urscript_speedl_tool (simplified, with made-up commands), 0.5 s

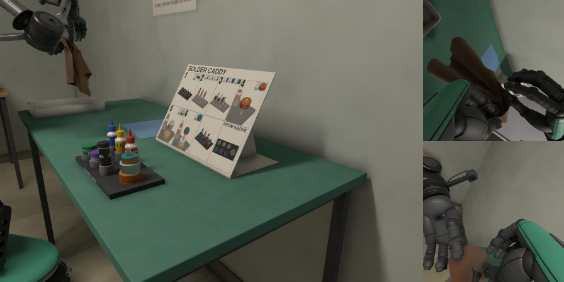R -631 -22 1448, -19 94 28, -16 -31 94, 16, tips 15 33 124, 21 63 125, 4 64 125, -13 64 122, -28 65 109. L -678 -21 1418, 61 -30 -74, -60 -78 -18, 0, tips 14 -41 124, 21 -51 126, 4 -47 125, -12 -47 122, -28 -49 109. Base. Camera 334, 0 30 95, 100 0 0

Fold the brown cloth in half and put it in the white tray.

right: speedl(in_tool([0.003, 0.008, -0.023, 0.00, 0.00, 0.00]), a=5)
right: rq_move(151)
right: set_thumb([0.000, -0.015, -0.001])
right: set_index([0.000, 0.019, -0.001])
right: set_middle([0.000, 0.018, -0.001])
right: set_ring([0.000, 0.021, 0.000])
right: set_little([0.000, 0.023, 0.000])
left: speedl(in_tool([0.014, 0.020, 0.008, 0.00, 0.00, 0.00]), a=5)
left: rq_move(254)
left: set_thumb([0.000, 0.000, 0.000])
left: set_index([0.000, 0.000, 0.000])
left: set_middle([0.000, 0.000, 0.000])
left: set_ring([0.000, 0.000, 0.000])
left: set_little([0.000, 0.000, 0.000])
set_base([0.000, 0.000, 0.000])
